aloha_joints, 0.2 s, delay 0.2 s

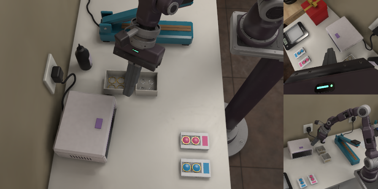R joints -4 27 42 110 -3 22 151, 475 289 167, 17 49 -85, 94 -35 -2, 0. Camera 401 611 857, 5 -41 -91, -99 -13 1
[-0.064, 0.474, 0.730, 1.922, -0.055, 0.384, 2.638, 0.00]

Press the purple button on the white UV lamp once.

[-0.075, 0.653, 0.700, 1.819, -0.094, 0.258, 2.558, 0.00]
